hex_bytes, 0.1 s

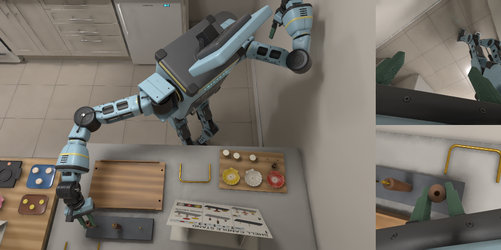R -464 1224 132, 20 82 -54, -94 -1 -35, 24. L 455 1004 1062, -1 100 1, -73 0 -68, 110. Base. Camera 1378, -2 89 45, 100 2 0

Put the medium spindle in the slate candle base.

7C17FD865800800800D4C800800800800800800000800800800
